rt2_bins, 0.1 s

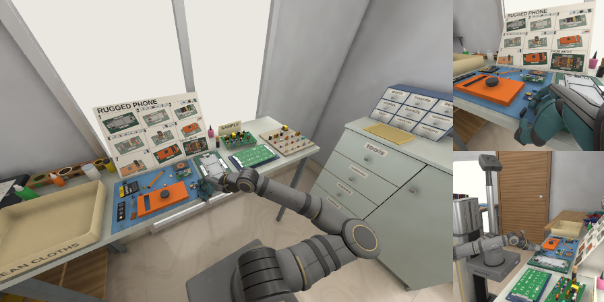R 371 56 852, 0 71 -71, 100 1 1, 13, tips 14 21 90, 14 58 91, 6 36 62. Base. Camera 15 119 1352, 69 -35 -63, -46 -89 0

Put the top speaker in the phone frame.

0 128 128 129 123 130 128 211 128 128 128 128 127 128 128 128 128 128 128 128
